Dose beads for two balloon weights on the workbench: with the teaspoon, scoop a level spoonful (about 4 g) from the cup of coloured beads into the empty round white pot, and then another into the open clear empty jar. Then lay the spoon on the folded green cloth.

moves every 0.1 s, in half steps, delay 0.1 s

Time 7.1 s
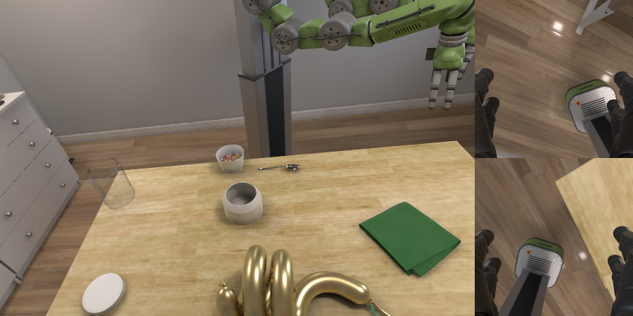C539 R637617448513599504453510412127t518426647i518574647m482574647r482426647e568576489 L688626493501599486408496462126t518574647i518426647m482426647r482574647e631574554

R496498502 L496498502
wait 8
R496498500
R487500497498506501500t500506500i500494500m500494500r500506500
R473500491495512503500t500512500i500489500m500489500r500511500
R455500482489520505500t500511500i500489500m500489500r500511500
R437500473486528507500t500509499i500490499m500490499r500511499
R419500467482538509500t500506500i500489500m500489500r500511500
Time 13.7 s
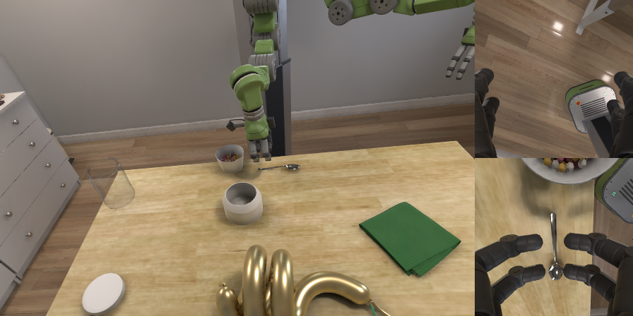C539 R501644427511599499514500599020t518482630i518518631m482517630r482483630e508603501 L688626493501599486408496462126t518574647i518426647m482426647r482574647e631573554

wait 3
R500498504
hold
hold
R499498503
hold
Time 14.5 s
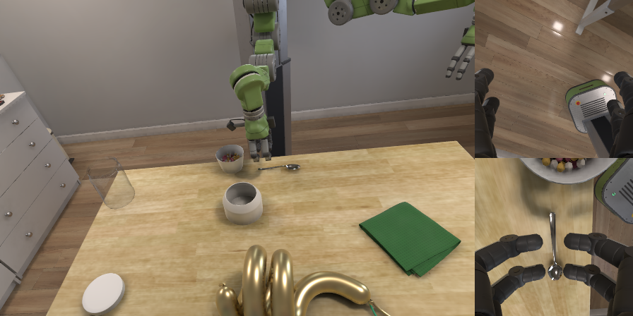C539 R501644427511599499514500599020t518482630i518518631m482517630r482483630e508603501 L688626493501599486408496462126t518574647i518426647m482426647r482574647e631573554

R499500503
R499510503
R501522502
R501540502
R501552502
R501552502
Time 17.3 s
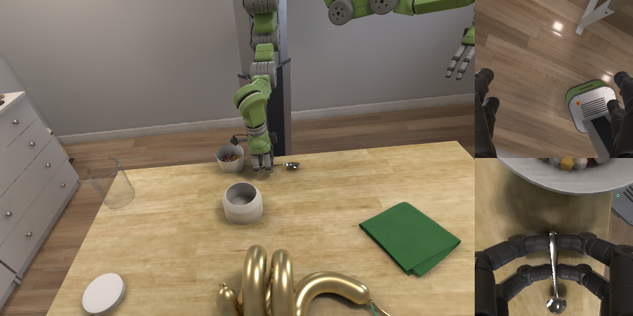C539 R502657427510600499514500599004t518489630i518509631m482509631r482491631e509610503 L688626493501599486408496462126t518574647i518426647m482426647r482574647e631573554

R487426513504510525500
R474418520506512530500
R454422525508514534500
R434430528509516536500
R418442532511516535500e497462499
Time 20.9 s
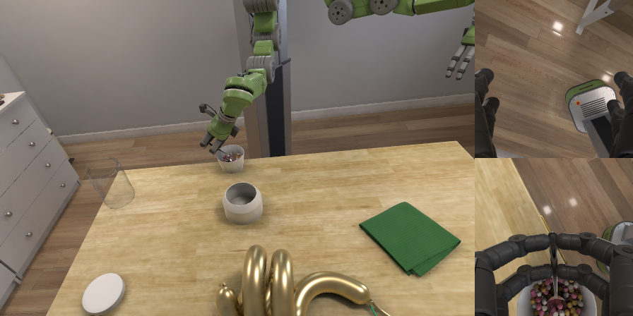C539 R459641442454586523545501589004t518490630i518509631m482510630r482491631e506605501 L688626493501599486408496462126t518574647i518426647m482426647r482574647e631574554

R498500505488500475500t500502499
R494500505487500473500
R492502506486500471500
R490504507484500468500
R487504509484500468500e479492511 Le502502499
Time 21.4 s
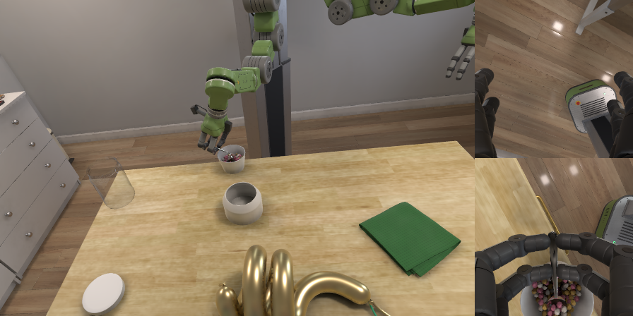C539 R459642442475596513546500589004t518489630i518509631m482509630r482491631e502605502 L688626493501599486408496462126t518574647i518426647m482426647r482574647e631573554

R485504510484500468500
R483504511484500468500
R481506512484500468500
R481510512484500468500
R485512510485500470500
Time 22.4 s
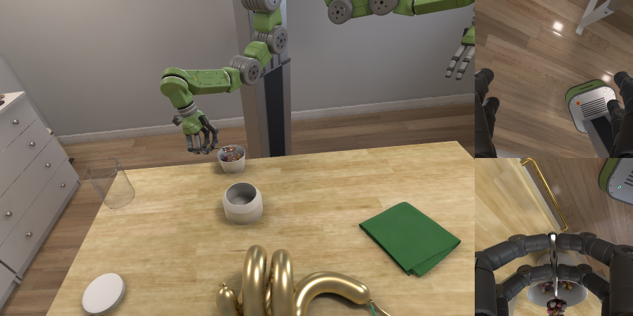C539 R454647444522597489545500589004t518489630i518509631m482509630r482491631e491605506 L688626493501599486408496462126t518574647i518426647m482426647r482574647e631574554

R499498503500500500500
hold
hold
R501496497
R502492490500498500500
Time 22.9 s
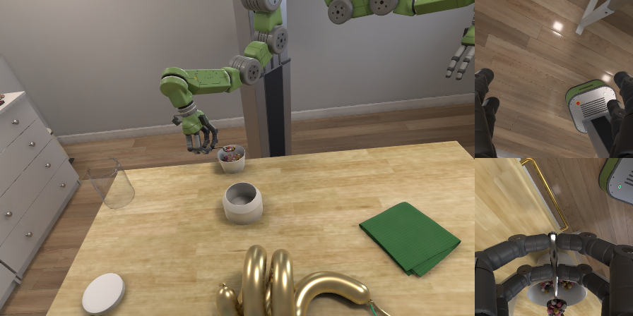C539 R454647444522597489545500589004t518489630i518509631m482509630r482491631e491605505 L688626493501599486408496462126t518574647i518426647m482426647r482574647e631574554

R503486479500496500500
R503482470500494500500
R503478456500492500500
R505476446499490498500
R506474435499488498500
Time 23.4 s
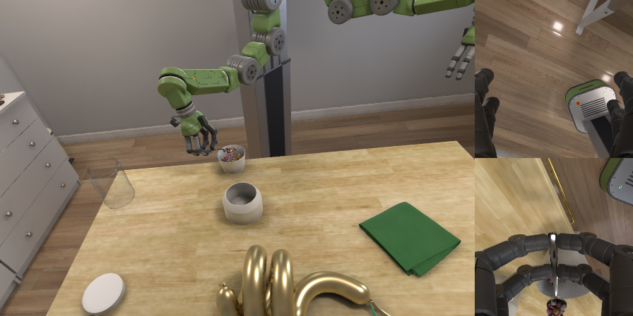C539 R455644437523597490542499591004t518489630i518509631m482509630r482491631e489602500 L688626493501599486408496462126t518574647i518426647m482426647r482574647e631574554

R506474428498486501500
R506476423498486501500
R508482422498486501500
R508488422498486501500
R507494420498486501500e486462436 Le502502499
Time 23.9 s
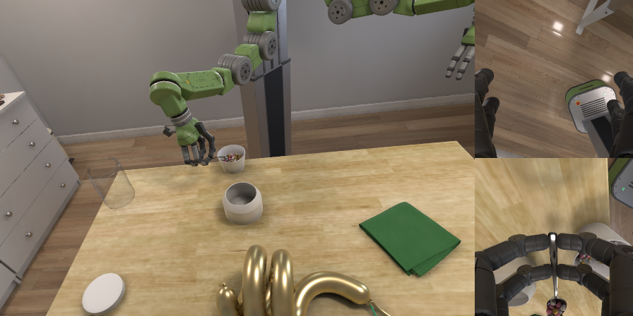C539 R456638416524597494529499596004t518489630i518509631m482509630r482491631e482593481 L688626493501599486408496462126t518574647i518426647m482426647r482574647e631574554

R507500420497486499500
R508506422497486499500
R506510428498488501500
R506510437496490502500
R505512448496492502500
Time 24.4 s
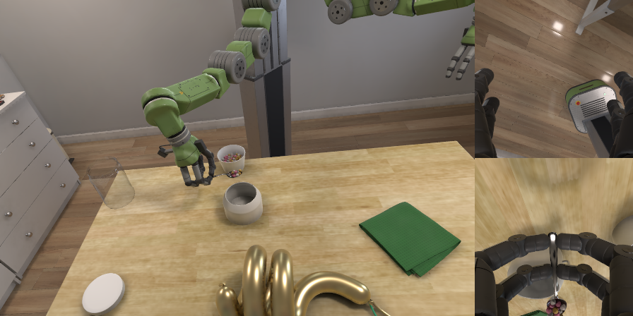C539 R458639398525597497518498598004t518489630i518509631m482509630r482491631e479584467 L688626493501599486408496462126t518574647i518426647m482426647r482574647e631574554

R505512460496494502500m500495497r500507495
R502508472498496501500
R501504484498496501500
R501500493
hold
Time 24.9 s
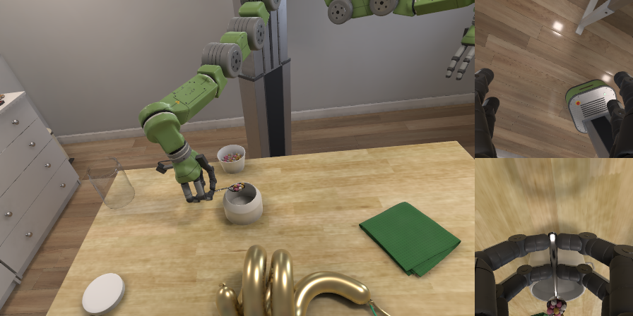C539 R459642387525597498512499599004t518489630i518509631m482509630r482491631e478575458 L688626493501599486408496462126t518574647i518426647m482426647r482574647e631574554

hold
hold
hold
hold
R501496506
hold
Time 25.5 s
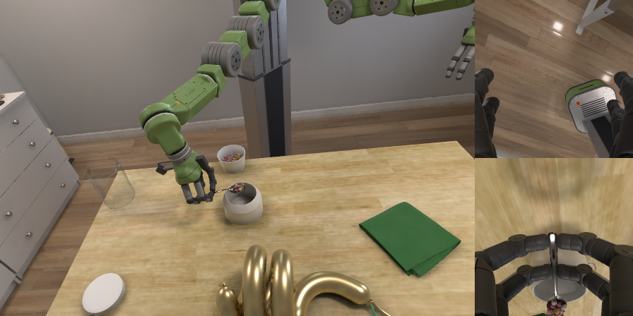C539 R459642387525597498512499599004t518489630i518509631m482509630r482491631e478575458 L688626493501599486408496462126t518574647i518426647m482426647r482574647e631574554

hold
hold
R500494504496500504500
R500490504490500512500
R500484504482500522500
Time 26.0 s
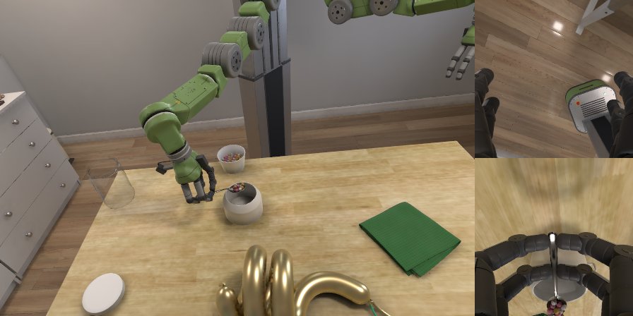C539 R459642387524597497512500599004t518489630i518509631m482509630r482491631e478576459 L688626493501599486408496462126t518574647i518426647m482426647r482574647e631574554

R500476504475500530500
R501472506470502538500
R504468507468502543500
R506468508466500544500
R509470509466500544500
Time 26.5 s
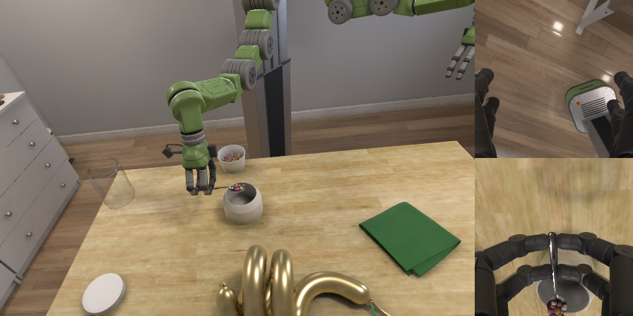C539 R458637387496597475509525596004t518489630i518509631m482509630r482491631e489595472 L688626493501599486408496462126t518574647i518426647m482426647r482574647e631574554

R510472511467502546500
R511472513467502546500
R514474515466502544500
R517478516466502544500
R520480517464502545500
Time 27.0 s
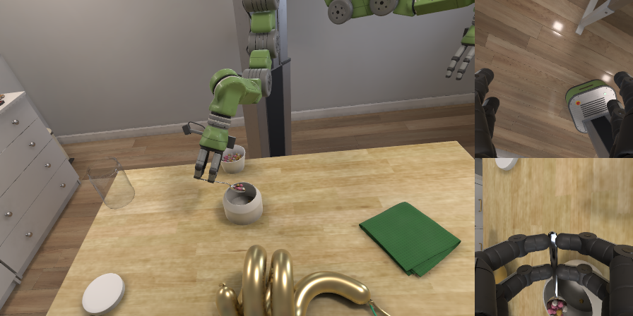C539 R460629389461577449494553584004t518489630i518509631m482510630r482491631e503612489 L688626493501599486408496462126t518574647i518426647m482426647r482574647e631574554

R520482517464500545500
R520486517468500543500
R517490516471502537500
R513494513478502529500
R511498508485500519500
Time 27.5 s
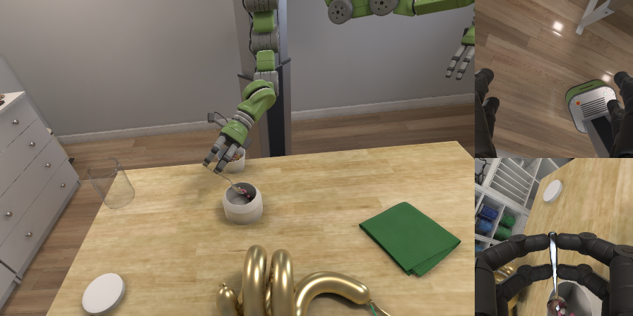C539 R465623392437537432471570565004t518489630i518509631m482510630r482491631e511624509 L688626493501599486408496462126t518574647i518426647m482426647r482574647e631574554

R504500504492500511500
R501500502
hold
hold
hold
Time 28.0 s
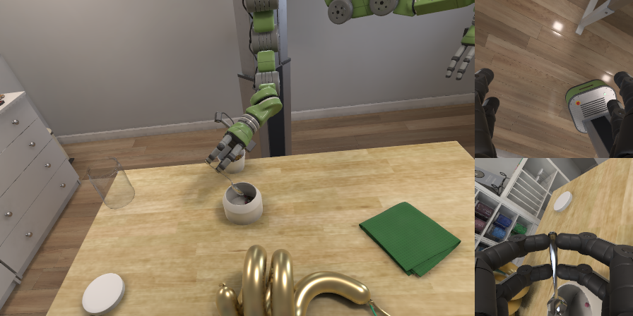C539 R466623393435530430466571562004t518489630i518509631m482510630r482491631e512625511 L688626493501599486408496462126t518574647i518426647m482426647r482574647e631574554

hold
hold
R498500501
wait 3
R495492512504502498500
R491486522511502495500
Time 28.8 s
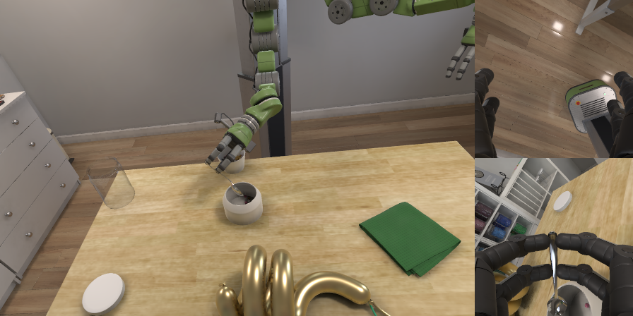C539 R465623393435530430466571562004t518489630i518509631m482510630r482491631e512625511 L688626493501599486408496462126t518574647i518426647m482426647r482574647e631574554

R485478537521504492500
R481474552530508488500
R475472566538510486500
R470474575544512485500
R469484580549512487500
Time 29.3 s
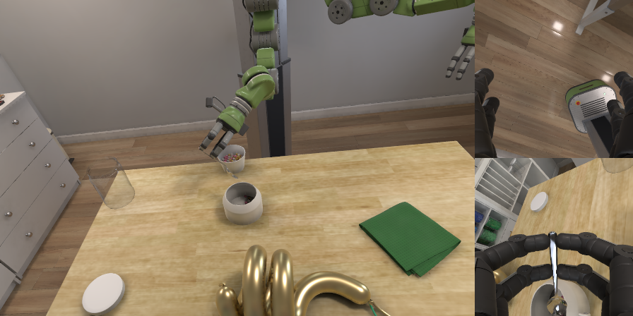C539 R461618405435551444476557579004t518489630i518509631m482510630r482491631e511621509 L688626493501599486408496462126t518574647i518426647m482426647r482574647e631574554

R469494580551514486500
R469506580552514488500
R471514577551514490500t500502500i500494497r500507496
R475520571546512493500
R478522560539510494500
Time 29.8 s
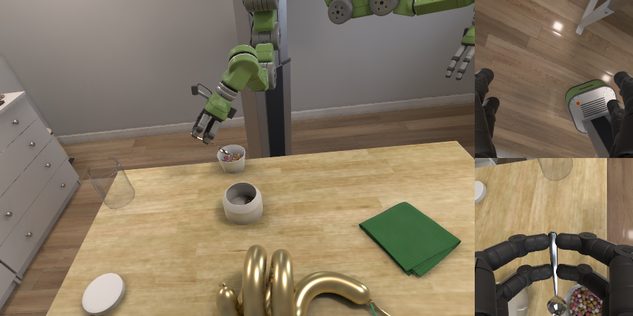C539 R453620425437574478489520597004t518490631i518509631m482510630r482491631e508612504 L688626493501599486408496462126t518574647i518426647m482426647r482574647e631574554

R482518545529508495500
R488514530519506497500
R495506516
R499502507504502500500
hold
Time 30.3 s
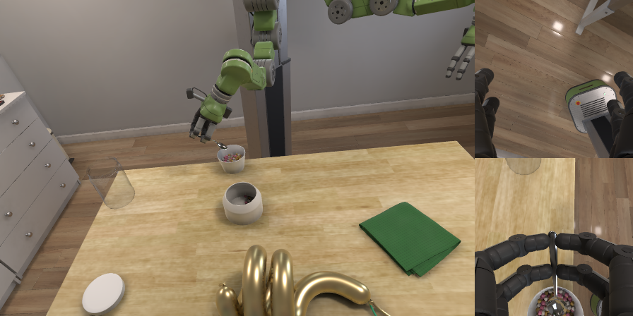C539 R450623434438579495494502600004t518489631i518509631m482509630r482491631e506609503 L688626493501599486408496462126t518574647i518426647m482426647r482574647e631574554

hold
R499506503499500503500
R499512503t500502498m500496498
R503524501499500503500
R504528500498500505500
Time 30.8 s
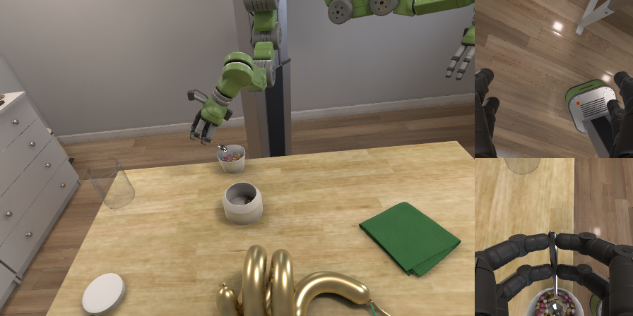C539 R450626433437578496495501600004t518489631i518509631m482509630r482491631e507610504 L688626493501599486408496462126t518574647i518426647m482426647r482574647e631574554

R507534501499500507500
R508532503498500505500
R510530502497500504500
R511528504499500503500
R513526505
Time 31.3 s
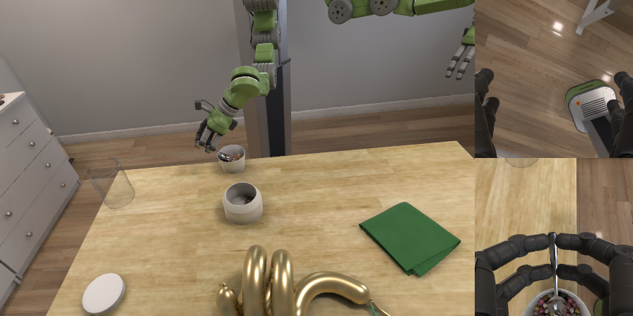C539 R453635433434575495495502600004t518489631i518509631m482509630r482491631e509614507 L688626493501599486408496462126t518574647i518426647m482426647r482574647e631574554

R515520504499500498500
R518518505499500494500
R518516505501500488500
R515514504502500486500
R513512503501500484500
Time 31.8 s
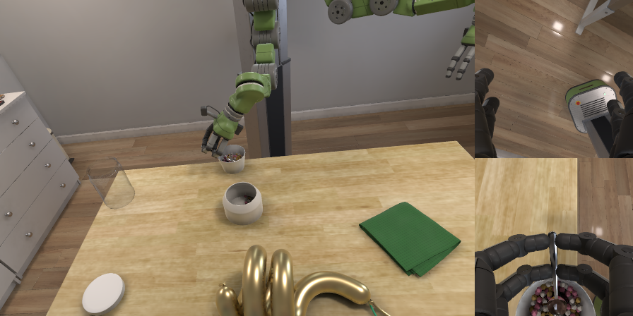C539 R457639434438578495495502600004t518489631i518509631m482509630r482491631e509615509 L688626493501599486408496462126t518574647i518426647m482426647r482574647e631574554

R511510504502500481500
R508508503502500477500
R504504503501500475500
R501500502501500475500
R498500501502500472500
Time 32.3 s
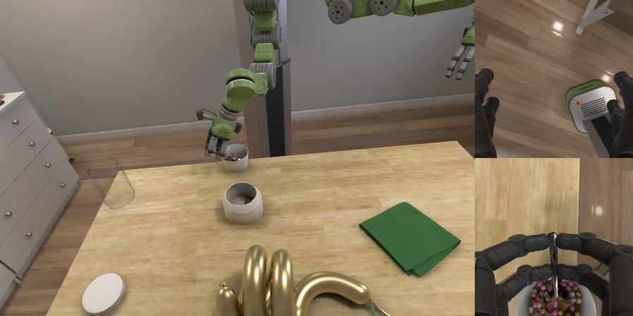C539 R459642434453588496495501600004t518489631i518509631m482510630r482491631e507613506 L688626493501599486408496462126t518574647i518426647m482426647r482574647e631574554

R495500503501500470500
R490502503502500468500
R487502502503500465500
R486504503502500463500
R483506502502500463500
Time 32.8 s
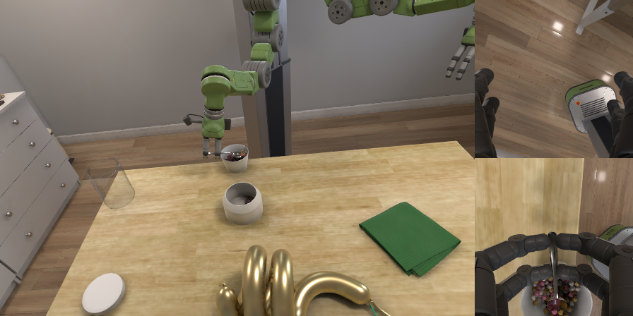C539 R458643434480598499495500600004t518489631i518509631m482510630r482491631e501609501 L688626493501599486408496462126t518574647i518426647m482426647r482574647e631574554

R480504501503500465500
R479504502503500465500
R480508501501500466500
R483512502501500466500
R488510504501500470500
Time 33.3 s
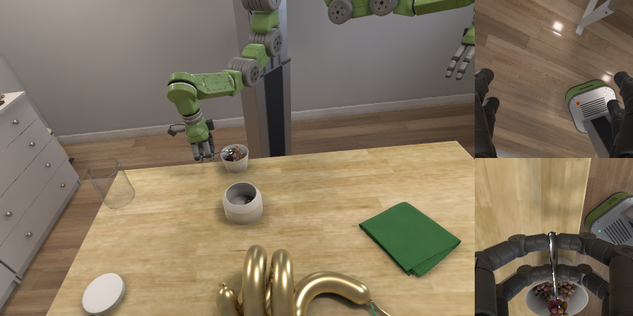C539 R454646433511599501495500600004t518489631i518509631m482510630r482491631e491602495 L688626493501599486408496462126t518574647i518426647m482426647r482574647e631574554

R493506504501500479500
R497502504499500489500
hold
hold
hold
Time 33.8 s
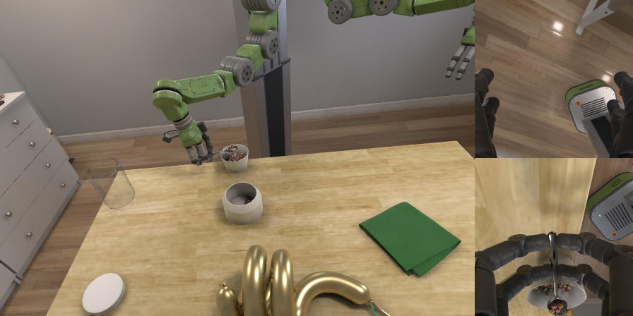C539 R453647433524597501495500600004t518489631i518509631m482510630r482491631e485600493 L688626493501599486408496462126t518574647i518426647m482426647r482574647e631574554

hold
hold
hold
R498494505501504506500
R496488511502508513500
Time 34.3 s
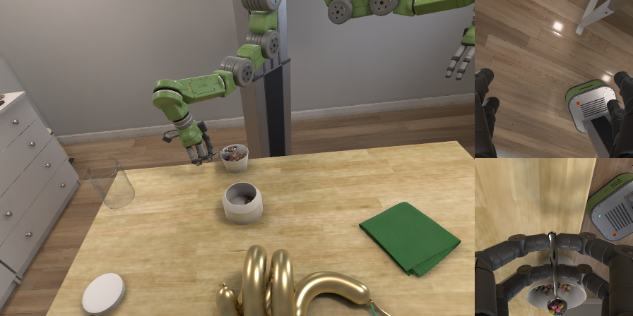C539 R453647433524597501496500600004t518489631i518509631m482510630r482491631e485600493 L688626493501599486408496462126t518574647i518426647m482426647r482574647e631574554

R495482516504514521500
R495478521504518527500
R495476522504520531500
R498474523505520533500
R500474522507520532500
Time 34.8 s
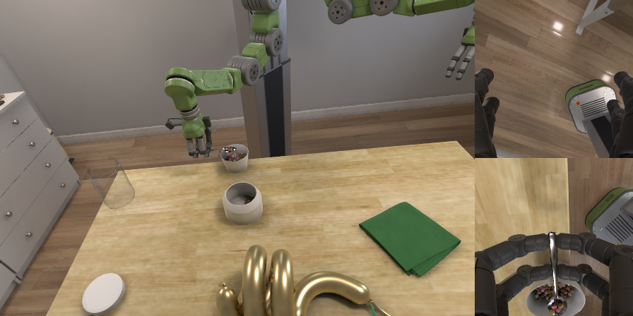C539 R451642438499600503512497599004t518489631i518509631m482510630r482491631e492602498 L688626493501599486408496462126t518574647i518426647m482426647r482574647e631574554

R502474521507520532500
R505476520505520533500
R507476519505520533500i500494496m500497499
R510478520505520533500
R512480519507520532500
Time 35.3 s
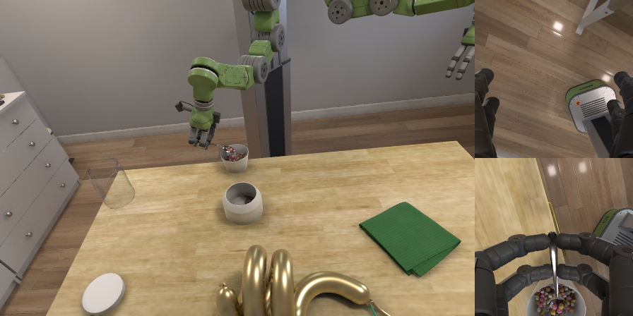C539 R452636442474596509529499596004t518489631i518509631m482510630r482491631e499603501 L688626493501599486408496462126t518574647i518426647m482426647r482574647e631574554

R512480514508518534500
R512484510510512533500
R513488503512506534500
R513492498512502534500
R512500496510500529500
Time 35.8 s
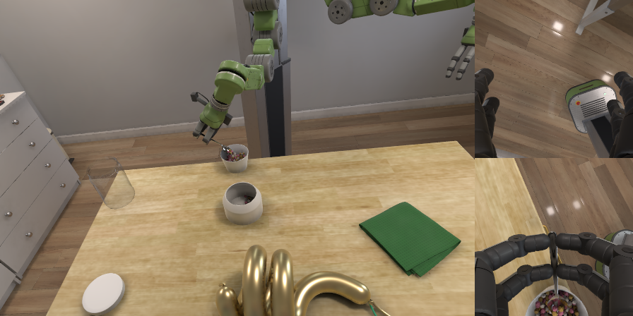C539 R454632444448583521539502592004t518489631i518509631m482510630r482491631e505604502 L688626493501599486408496462126t518574647i518426647m482426647r482574647e631574554

R513510498507500519500
R511518499505500511500
R513522498
R513524498
R514520497498500496500
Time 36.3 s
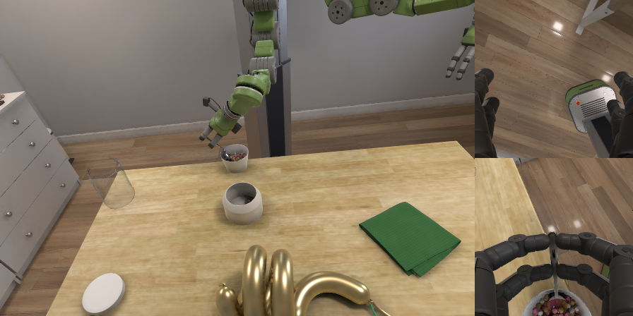C539 R457635443438575525539502592004t518489631i518509631m482510630r482491631e508606502 L688626493501599486408496462126t518574647i518426647m482426647r482574647e631574554

R516516496496500493500
R516514496495500489500
R513514496495500485500
R512512496494500483500
R508510498493500481500
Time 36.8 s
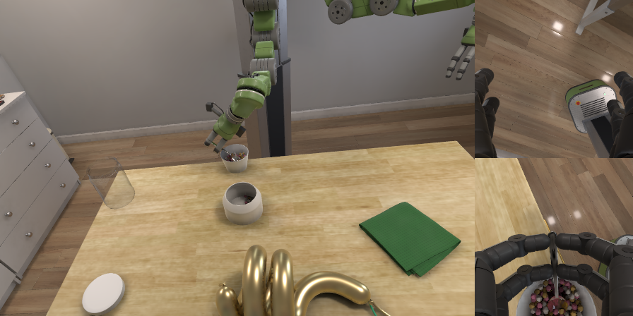C539 R461640442445580522539502592004t518489631i518509631m482510630r482491631e509608502 L688626493501599486408496462126t518574647i518426647m482426647r482574647e631574554

R507508501490500480500
R504504503489500479500
R501500502490500476500
R497500504489500474500
R494500505488500472500
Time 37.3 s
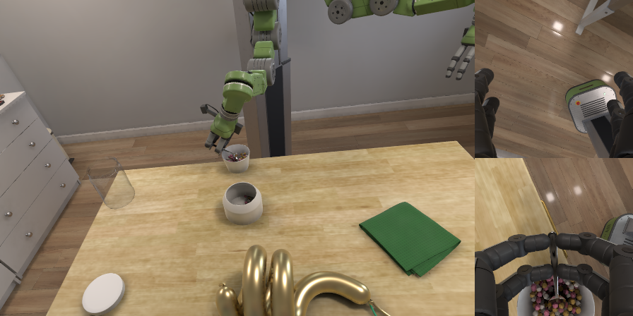C539 R463642441461591515539502592004t518489631i518509631m482510631r482491631e507608503 L688626493501599486408496462126t518574647i518426647m482426647r482574647e631574554

R492504506489500470500
R489504505488500466500
R486504507486500467500
R485504510486500467500m500496498r500506497
R483504511487500469500
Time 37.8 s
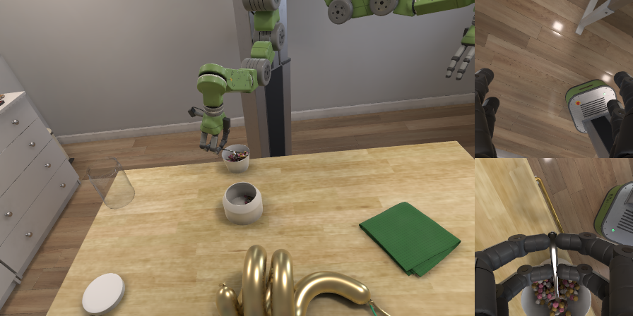C539 R461644442487599505540501592004t518489631i518509631m482510631r482491631e501607504 L688626493501599486408496462126t518574647i518426647m482426647r482574647e631574554

R480506510487500469500
R480510510487500469500
R484512508487500469500
R490510507489502474500
R494506505490502480500
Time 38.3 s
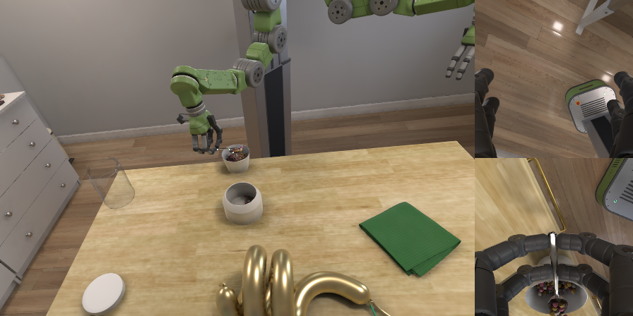C539 R457647443517598493540500592004t518489631i518509631m482510631r482491631e493608504 L688626493501599486408496462126t518574647i518426647m482426647r482574647e631574554

R497502504495500489500
hold
hold
hold
R500498504
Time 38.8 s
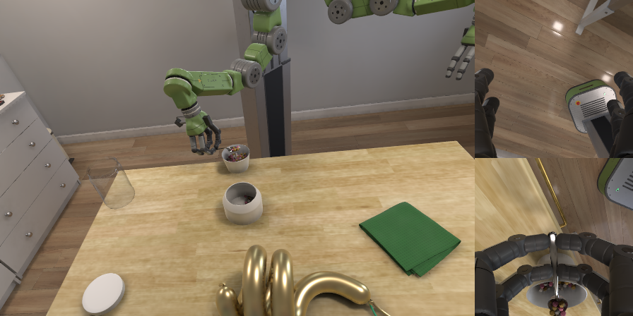C539 R457647443522597491540500592004t518489631i518509631m482510631r482491631e492608505 L688626493501599486408496462126t518574647i518426647m482426647r482574647e631574554

hold
R497496504500502500500
R493494504500504500500
R485488505502510499500
R477482507502516499500
R468476507502520499500
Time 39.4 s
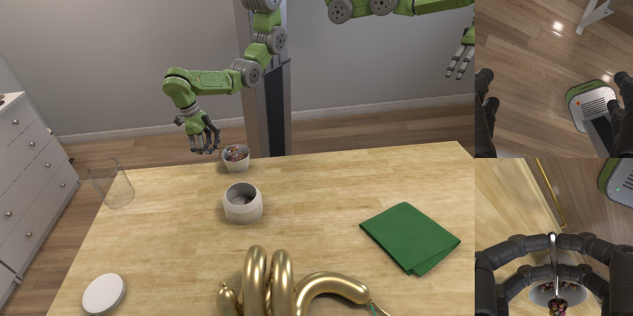C539 R456646443522597490543499590004t518489631i518509631m482510631r482491631e491607504 L688626493501599486408496462126t518574647i518426647m482426647r482574647e631574554

R460472509502526499500
R453466510504532498500
R449462510504536498500
R445460507503538501500
R445464507503540501500
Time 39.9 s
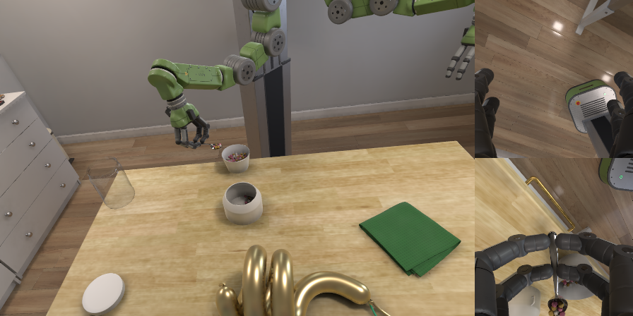C539 R445639445520597488564496577004t518489631i518509631m482510631r482491631e486602503 L688626493501599486408496462126t518574647i518426647m482426647r482574647e631574554

R446464504503542501500
R446466504502542499500
R447468502502542499500
R449472501502542499500
R452472497501542502500
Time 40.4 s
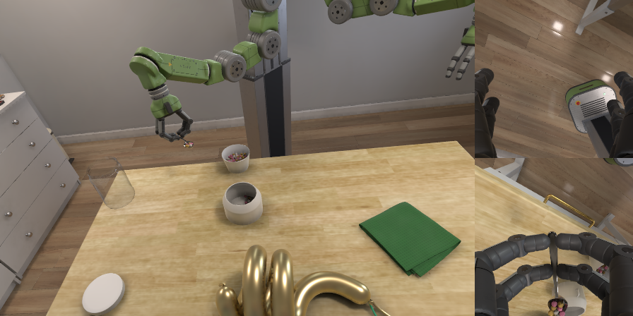C539 R431631445516597484587494549004t518489631i518509631m482510631r482491631e477597500 L688626493501599486408496462126t518574647i518426647m482426647r482574647e631574554

R451474495501542502500
R452476493501542502500
R453478490499544503500
R454482487499544503500
R453486486499544503500
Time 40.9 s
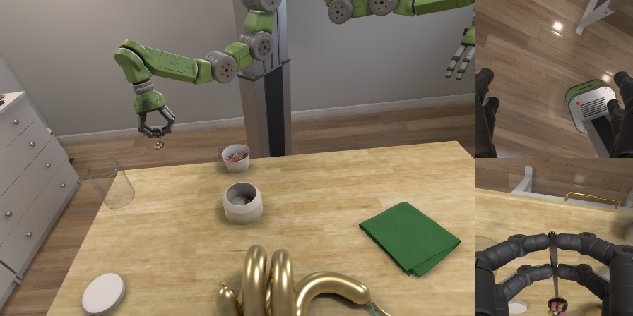C539 R418625443508598480599495513004t518489631i518509631m482510630r482491631e469596497 L688626493501599486408496462126t518574647i518426647m482426647r482574647e631574554

R451488482499544503500m500495497
R450490480500544504500
R451494478498544505500
R452496475498544505500
R454498474497542504500
